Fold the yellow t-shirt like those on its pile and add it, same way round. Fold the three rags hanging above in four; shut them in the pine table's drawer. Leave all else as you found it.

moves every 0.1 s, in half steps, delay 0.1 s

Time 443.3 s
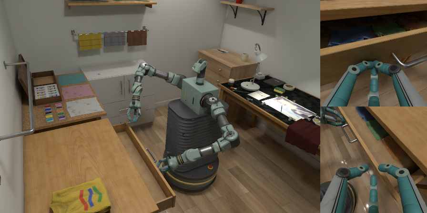C530 R462746616495573432416534543026t500479647i518511647m482510647e475684723 L505777521410542489469454583000t500505646i502496646m493498647e623724541

L451500471498498512500
L451500471496498511500
L451500471496498511500
L451500471498498512500
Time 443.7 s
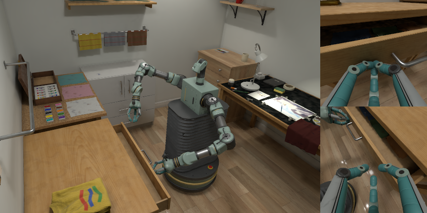C530 R462746616495573432416534543026t500479647i518511647m482510647e475684723 L499778518408537489472454584000t500505646i502496646m493498647e617729541

L451500471498498512500
L451500471498498512500
L451498471499498510500
L451498471499498510500
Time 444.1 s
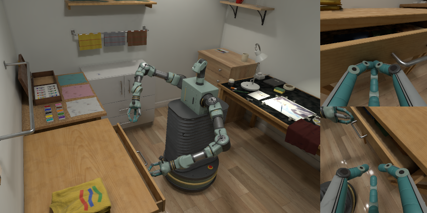C530 R462746616495573432416534543026t500479647i518511647m482510647e475684723 L492778514405530489475452584000t500505646i502496646m493498647e610733541

L451498471499498508500
L451498471499498508500
L451498471498498506500
L452498472498496506500
